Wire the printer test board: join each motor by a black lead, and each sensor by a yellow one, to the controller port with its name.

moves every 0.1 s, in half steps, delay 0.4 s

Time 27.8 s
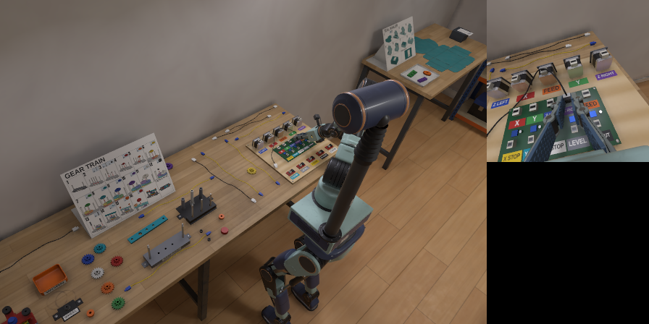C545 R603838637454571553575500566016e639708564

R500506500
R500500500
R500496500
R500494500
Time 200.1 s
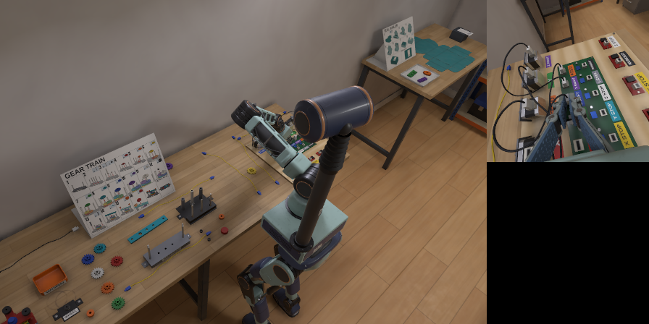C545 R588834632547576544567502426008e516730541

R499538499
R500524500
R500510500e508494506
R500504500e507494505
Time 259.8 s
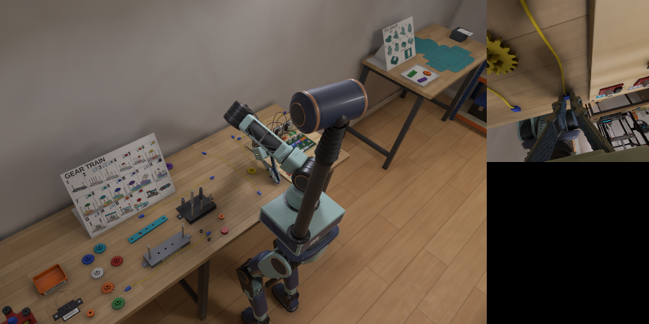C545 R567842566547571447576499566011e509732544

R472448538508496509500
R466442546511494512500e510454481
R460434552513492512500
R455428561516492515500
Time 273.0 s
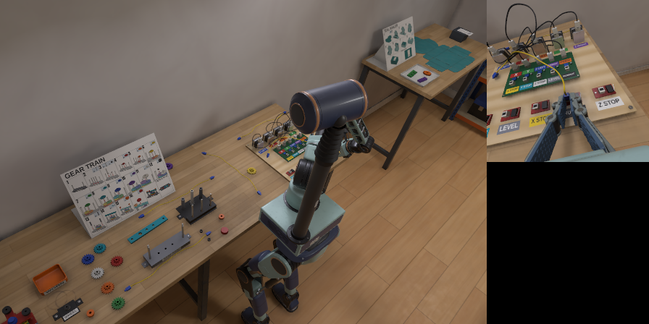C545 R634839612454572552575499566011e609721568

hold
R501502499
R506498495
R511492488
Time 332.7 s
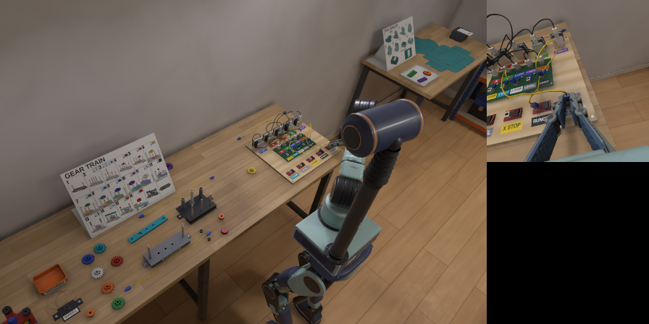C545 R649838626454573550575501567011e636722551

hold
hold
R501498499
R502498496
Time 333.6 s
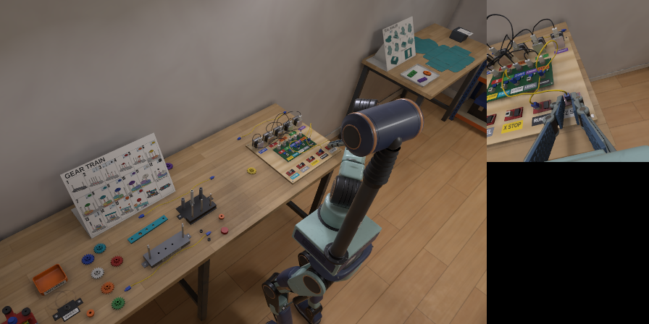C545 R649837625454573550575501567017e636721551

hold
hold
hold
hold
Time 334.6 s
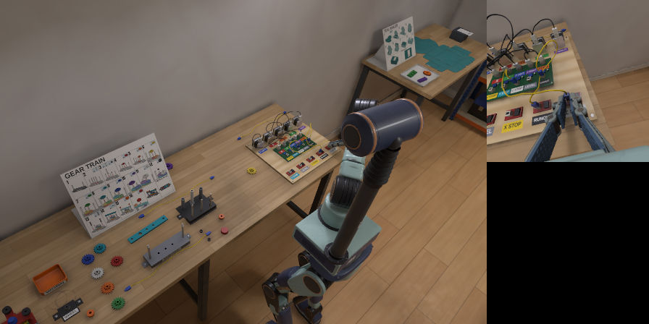C545 R649837625454574550575501567011e636721551

hold
R499518499
R499510499
R499504499
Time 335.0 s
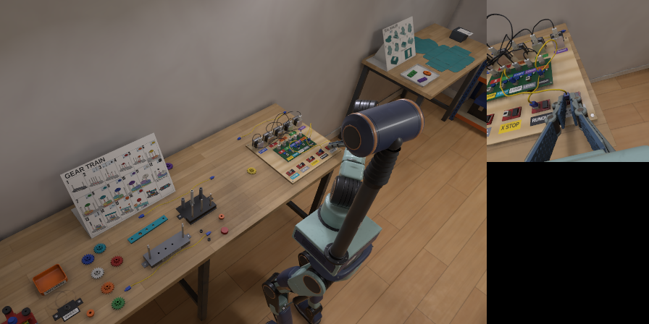C545 R649839625454572552575500566011e637723552

R499500499
R499498499
hold
hold
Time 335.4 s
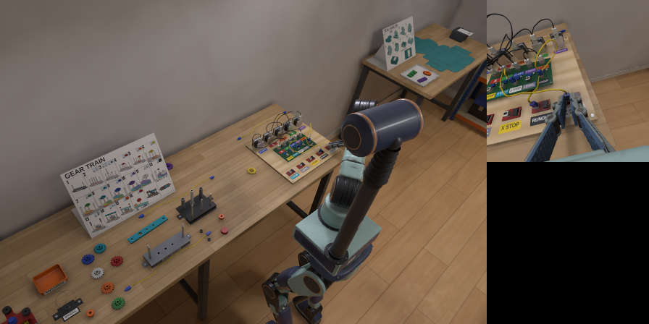C545 R649838625455573551575500566011e636722551

R500500500500500500510
hold
hold
R501500499
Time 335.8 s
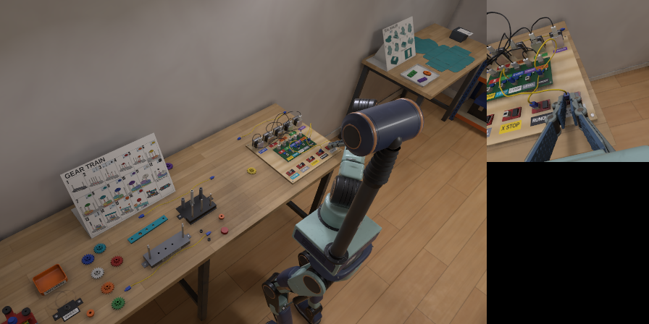C545 R649838626455574551575500566011e636721551

R505496493
R512490487
R524480476
R530468468500500500511
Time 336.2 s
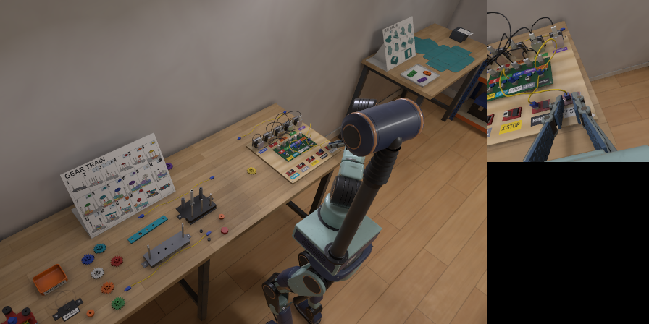C545 R649838625455574551575500566021e635721551

R533444465
R529418466
R529402469
R526398472e488440462
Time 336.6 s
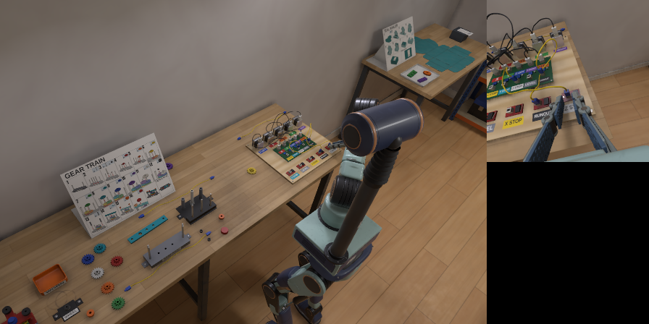C545 R652836623455574551575500566021e637719550

R520418477e488456471
R511446485
R505476493
hold
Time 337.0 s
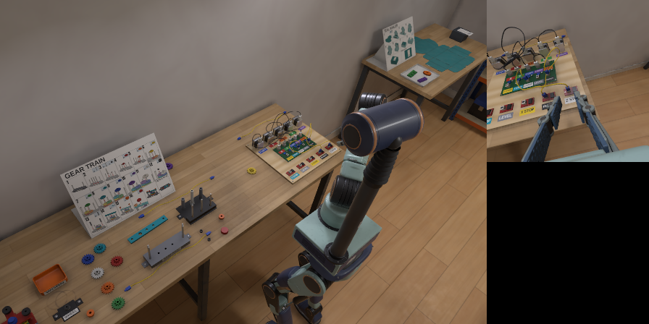C545 R659817614456574551576500565032e636704541

hold
hold
R497490503
R493474507
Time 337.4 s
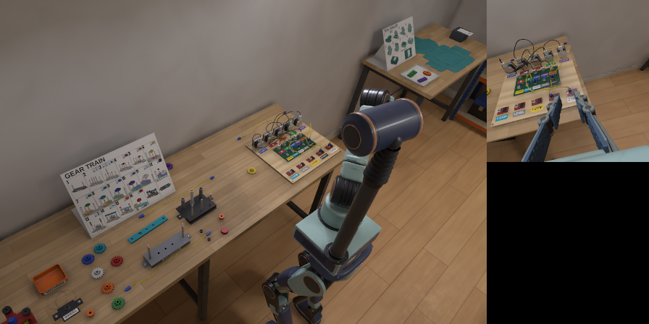C545 R661807611456574551576500566032e635700538

R482452516499498499500
R470436524497496497500
R454430530493490493500
R440436535487482488500
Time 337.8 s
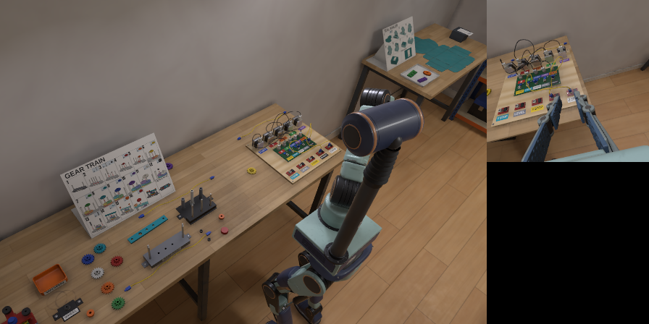C545 R661806612455574551575500566032e635700538

R430456536480472478500
R427478535476462470500
R430494530475456463500e437536540
R439502525476454458500
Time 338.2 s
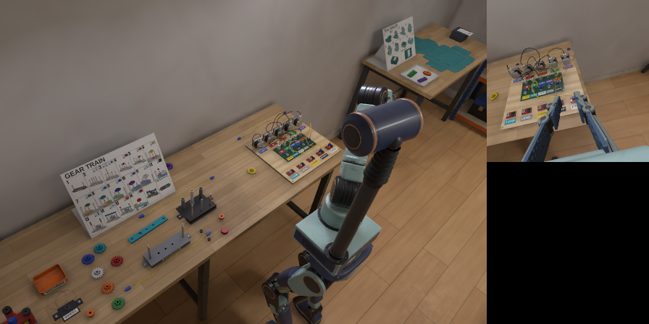C545 R655794616456576548573500568032e629694535

R446502521480452454500
R456502520484454455500
R464502516489458461500
R471504512495466467500
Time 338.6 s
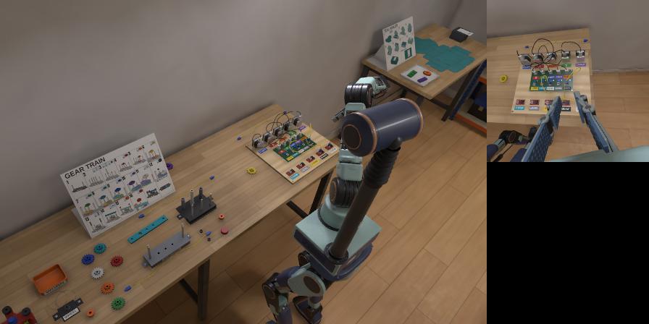C545 R640787624464591522553500585032e617698540

R480502507497476476500
R488500505498486486500
R496500504500494494500
hold
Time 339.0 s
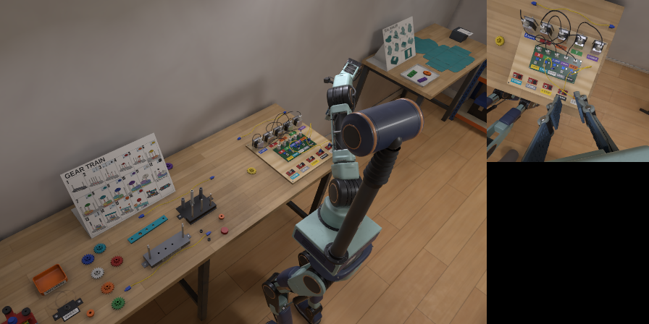C545 R630787629492600501521501598032e604706547

R500500500500500500500
hold
hold
R501500499 B501500500
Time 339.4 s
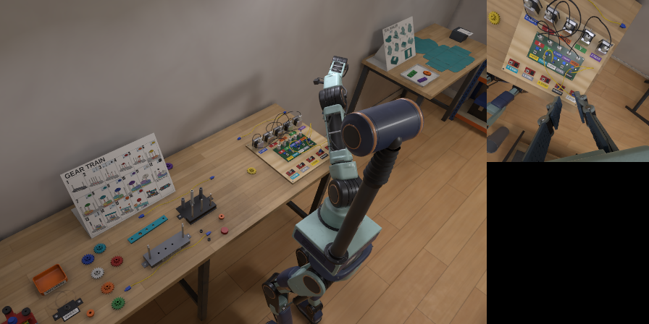C545 R627787630504600499509500600032e598708547

B508496500
B519489500
B532482500
B542476500
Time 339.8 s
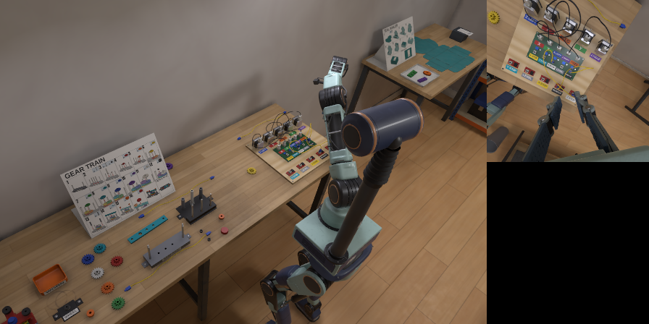C545 R627787630505600499509500600032e598708547

B548472500
B550471500
B548472500
B541476500
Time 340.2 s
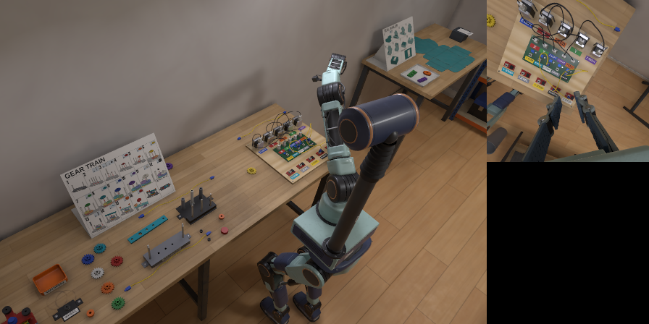C545 R626787638504600500509500600032e596708555

B530483500
B518490500
hold
hold
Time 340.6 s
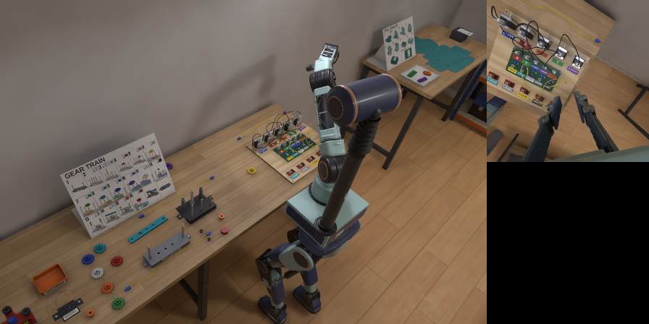C545 R621788663504600499509500600032e592708579

hold
hold
hold
hold
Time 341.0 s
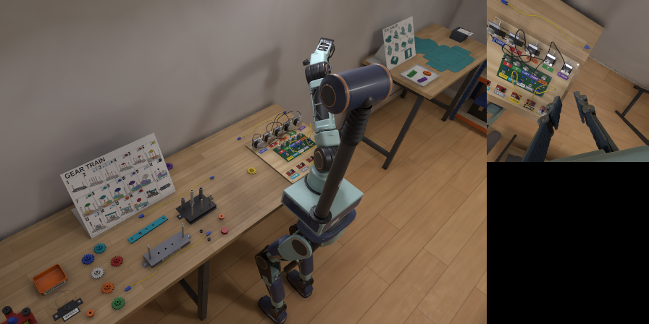C545 R619788673505600499509501600032e591708590

R490498495500496497500
R478496493500492494500
R455494492499486487500
R438492496500480482500
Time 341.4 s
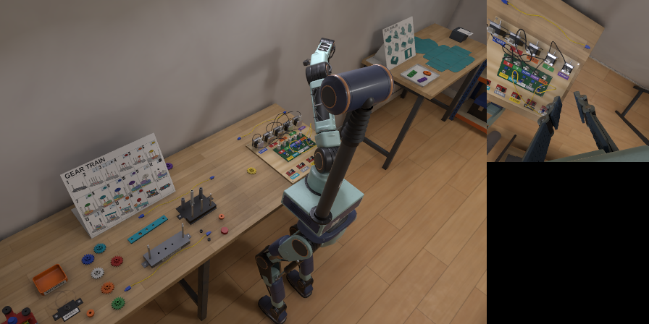C545 R620787672504600499509500600032e591708589

R420494507503472476500
R408498520504466472500
R411502539504460472500
R423506555506456473500
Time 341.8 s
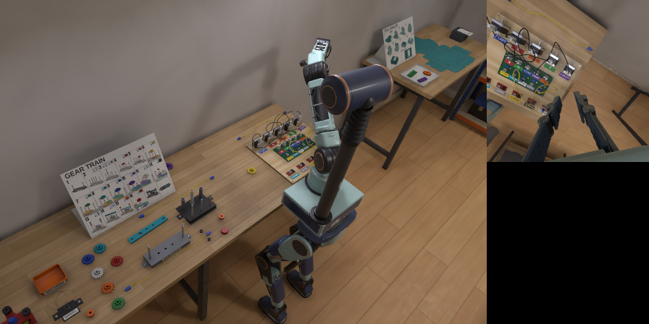C545 R615787671509600500503500600032e586706587

R438512560508452476500
R446522556511452479500e455530495
R455542548514458480500
R464562540515468478500
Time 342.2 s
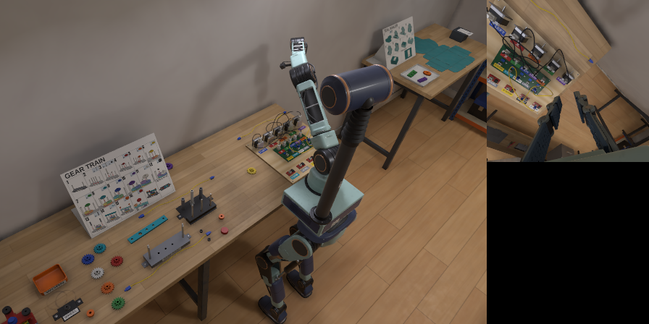C545 R596786676528596506478500598032e572709584

R471586528517482477500
R478604517520494477500
R482608513518500478500
R488602511517502483500
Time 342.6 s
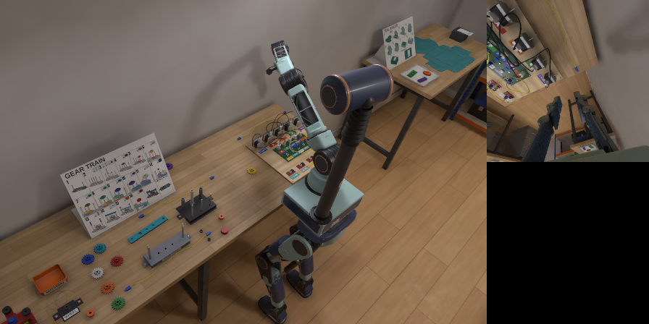C545 R585791688539589524447501585032e562717585

R495594510512502487500
R501580507508500491500e482574500
R505560506504500496500
R507542505
